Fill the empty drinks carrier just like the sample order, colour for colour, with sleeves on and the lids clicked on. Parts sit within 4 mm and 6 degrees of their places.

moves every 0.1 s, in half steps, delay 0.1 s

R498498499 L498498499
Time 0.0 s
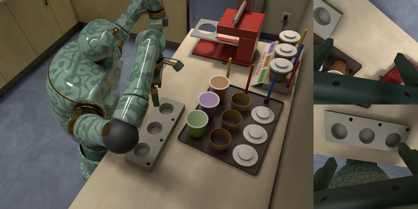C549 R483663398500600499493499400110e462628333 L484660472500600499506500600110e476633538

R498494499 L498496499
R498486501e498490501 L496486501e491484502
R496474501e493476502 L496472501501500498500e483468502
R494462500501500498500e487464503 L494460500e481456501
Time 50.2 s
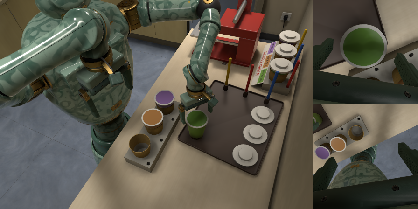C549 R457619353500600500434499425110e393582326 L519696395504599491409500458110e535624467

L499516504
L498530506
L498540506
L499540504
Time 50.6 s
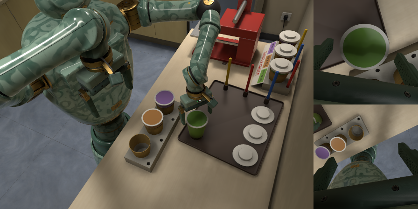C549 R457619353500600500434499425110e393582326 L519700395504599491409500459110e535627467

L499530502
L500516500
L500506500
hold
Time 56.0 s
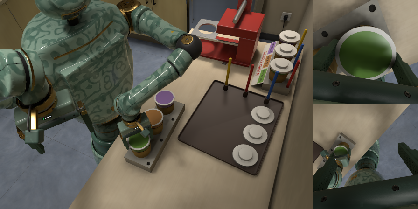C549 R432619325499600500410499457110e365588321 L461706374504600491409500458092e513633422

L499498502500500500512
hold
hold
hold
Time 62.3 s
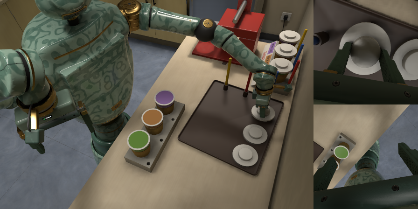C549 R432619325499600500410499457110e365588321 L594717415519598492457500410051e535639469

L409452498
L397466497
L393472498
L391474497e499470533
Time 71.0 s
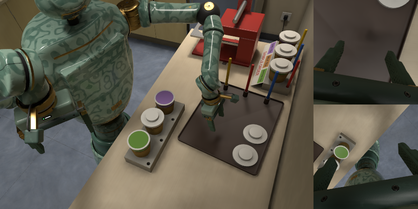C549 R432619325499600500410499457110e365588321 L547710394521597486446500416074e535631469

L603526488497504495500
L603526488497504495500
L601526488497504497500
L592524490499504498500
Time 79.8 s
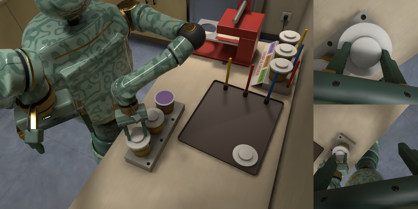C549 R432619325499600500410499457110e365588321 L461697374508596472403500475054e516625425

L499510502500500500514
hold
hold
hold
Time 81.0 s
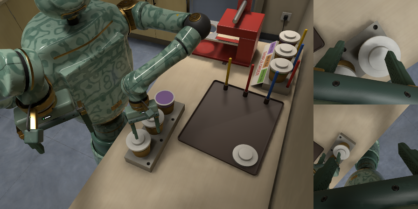C549 R432619325499600500410500457110e365588321 L477692373509595470404500471074e524621437

L605532493496496499500
L605532493496496499500
L605532493498494499500
L603532493499494498500
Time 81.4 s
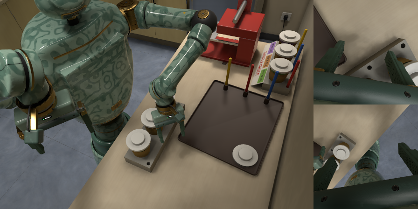C549 R432619325499600500410500457110e365588321 L500699371510595469405500468074e530626448

L606532491497496497500
L605532493496496499500
L605532493498494499500
L605532493499494498500
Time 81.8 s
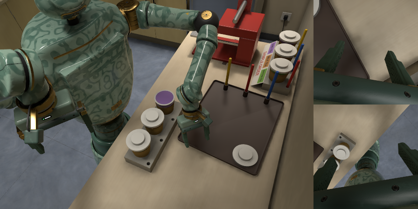C549 R432619325499600500410500457110e365588321 L521705370512594468406500465074e532630453

L603530493497496497500
L604530491496496499500
L604532491498494499500
L603532493499494498500
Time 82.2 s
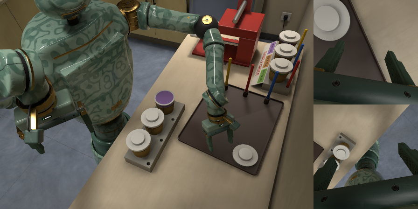C549 R432619325499600500410499457110e365588321 L544712369513594467408500462074e532636454

L595528493497496497500
L572520493
L549514495499498498500
L522506496
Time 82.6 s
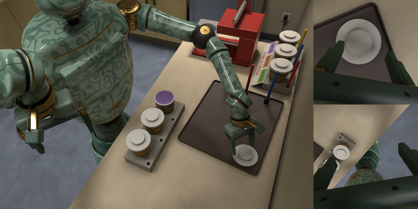C549 R432619325499600500410499457110e365588321 L565718368515593467409500459074e528644447

L505500497
hold
hold
L499512498
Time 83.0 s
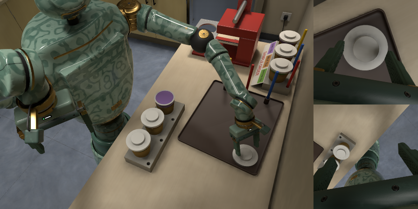C549 R432619325499600500410499457110e365588321 L567719367516593466409500459074e527645447

L497524495
L497532495
L497532497
L498524501
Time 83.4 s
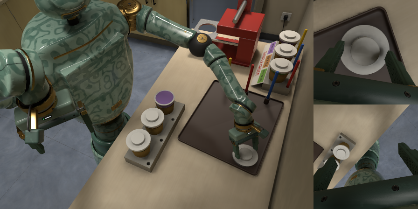C549 R432619325499600500410499457110e365588321 L567724366515593467409500459074e525648444

L500512500
hold
hold
hold
L499502502500498500476
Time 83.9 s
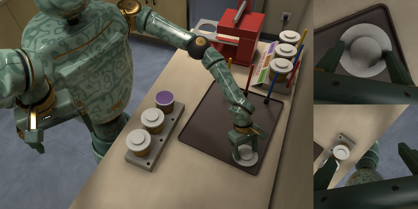C549 R432619325499600500410499457110e365588321 L567727366516593466409500459074e524650443

hold
L500502500500500500500
L500502500
hold
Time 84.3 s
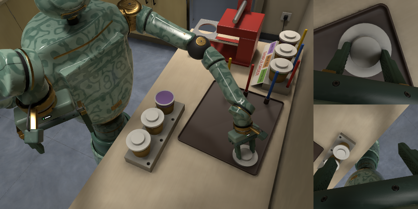C549 R432619325499600500410499457110e365588321 L567727366516593466409500458053e524650443

L500502500500500500496
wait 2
L499486502500504500500
L498468501500510500500
L493448504500520500500
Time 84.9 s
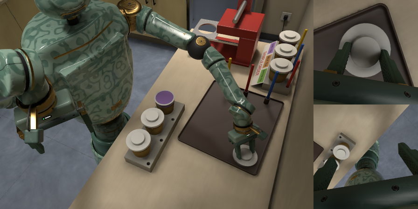C549 R432619325499600500410499457110e365588321 L567725367515593466408500460051e526648445

L483438508500530500500
L473440516500536500500
L463450523499536502500
L452458533499536502496
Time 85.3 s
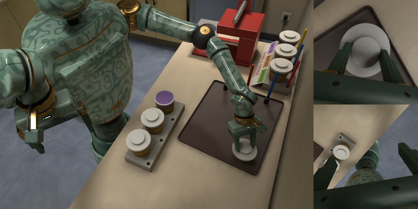C549 R432619325499600500410499457110e365588321 L562713369507593464402501482051e531641453

L442466540500538500509
L436472545500538500490
L434474546499538502500
L431476548501538502500
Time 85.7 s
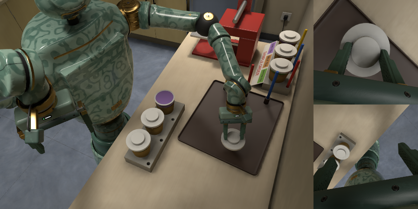C549 R432619325499600500410499457110e365588321 L550706377498593463400501509049e534635466

L444480539501530502500
L472490519
L493498504501504502503
hold
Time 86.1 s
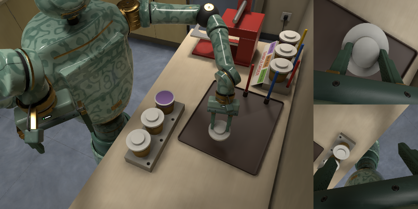C549 R432619325499600500410499457110e365588321 L540703383491593464403501526046e535634472

L498500499500500500500
L498498501
L499498502
hold
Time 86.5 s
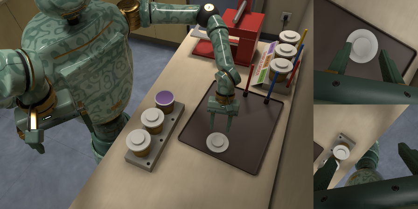C549 R432619325499600500410499457110e365588321 L540703383490593464403500526050e535634471

L500500500500500500524
L498514499502500499500
L500532500504498499500
L500560500509496498500
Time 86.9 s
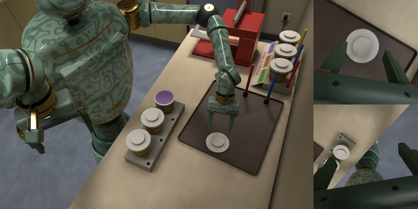C549 R432619325499600500410499457110e365588321 L540705383491593465403500526074e535635470

L501584498511496497500
L501586498509498496500
L500572500
L499548502
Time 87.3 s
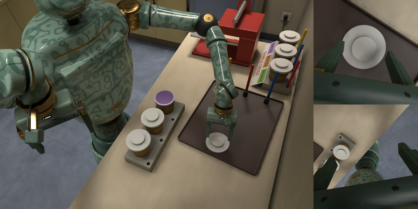C549 R432619325499600500410499457110e365588321 L541720383493596471403500524074e533641464

L498530501
L498514501
L500504500
hold
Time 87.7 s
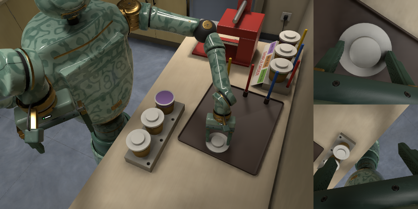C549 R431618325499600500410499457110e365588321 L541727383493596471403501524074e532645463

L499504502499500502476
hold
hold
hold
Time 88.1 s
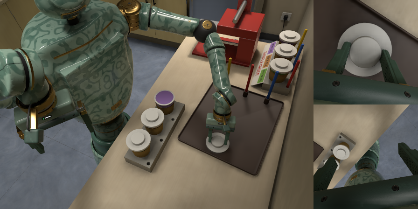C549 R432619325499600500410499457110e365588321 L541727383493595471403500524053e532645463

L498504501
L498504501502500501495
hold
hold
L498488501499502502507
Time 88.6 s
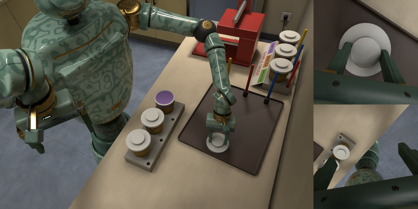C549 R432619325499600500410499457110e365588321 L541727383493596471403500524052e532645463

L497470503499508502500
L495448505500518500500
L485438508500528500509
L475436516500534500500
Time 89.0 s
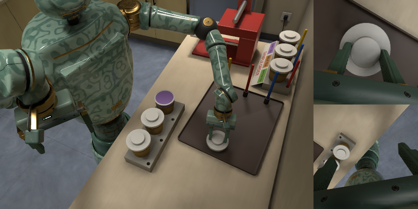C549 R432619325499600500410499457110e365588321 L540722383491595472405500530051e533642464

L465442524500536500500
L454450531500536500500
L444456539502536501500
L437462543501536502500
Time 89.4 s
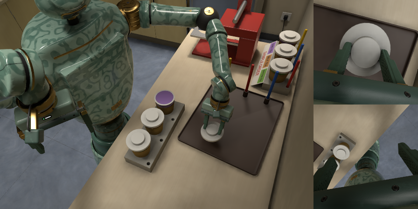C549 R432619325499600500410499457110e365588321 L531708389484596475417501556051e535633471

L436464545501536502500
L436464545501536502500
L434464546502536501500
L434466544500534500500
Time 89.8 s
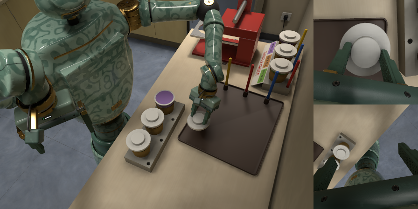C549 R432619325499600500410499457110e365588321 L518700398478596481435500576051e536628478

L434466544499536502500e499474518
L436464547501536502500
L436464547502536501500
L436464545502536501500
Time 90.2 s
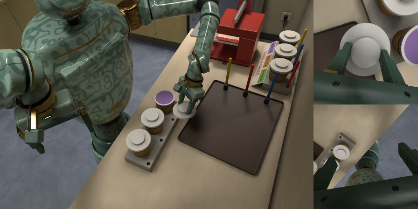C549 R432619325499600500410499457110e365588321 L504693407474596487457500590051e535623482

L439468543501534502500
L446484537499534502500
L459502528499532502500
L476516518502524501500
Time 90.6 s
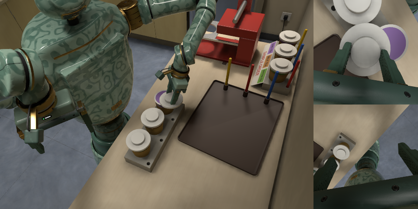C549 R432619325499600500410499457110e365588321 L492688416471596494482501598051e535621483

L490520508502516501500
L497514503500508500500
hold
hold
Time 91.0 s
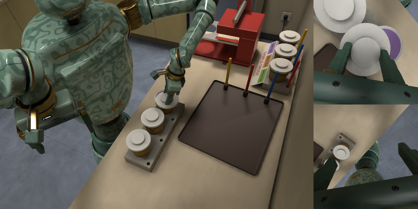C549 R432619325499600500410499457110e365588321 L490692417471596498492500600051e535622482

hold
L494502515
L487506532
L485508541
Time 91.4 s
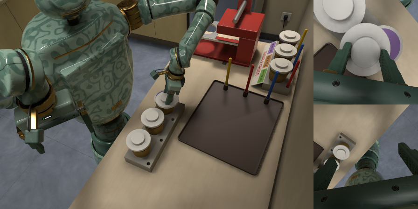C549 R432619325499600500410499457110e365588321 L489692419471596498492500600051e535623484

L486510544
L490512530
L494514515501502498500
L497516505
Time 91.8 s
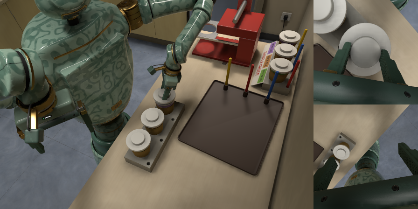C549 R432619325499600500410499457110e365588321 L486695427471596497492500600052e535624489

L499518502500500500507
L500522500
L499526502500500500505
L499526502
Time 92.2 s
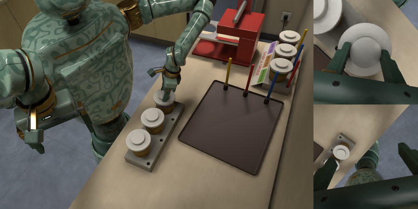C549 R432619325499600500410499457110e365588321 L486699427471596498492500600053e535626489

L499528502
L498530501
hold
hold
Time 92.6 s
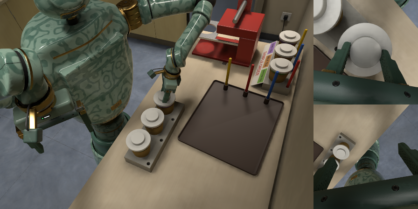C549 R431619325500600500410500457110e365588321 L486700427472596498492500600054e535627489

L499512502
L499498502
L499482502e499484502
L498470501
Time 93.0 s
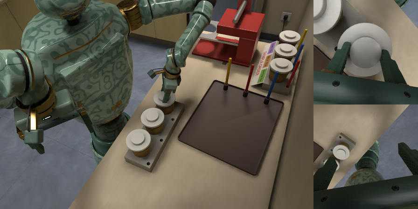C549 R432619325499600500410499457110e365588321 L486700427471596498492500600054e535627489

L498474499
hold
L500494500
L500494500
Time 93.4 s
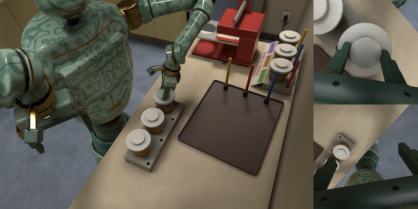C549 R432619325499600500410499457110e365588321 L486696427471596498492500600054e535624489

L500496500
L500510500
L499520502
L499516502
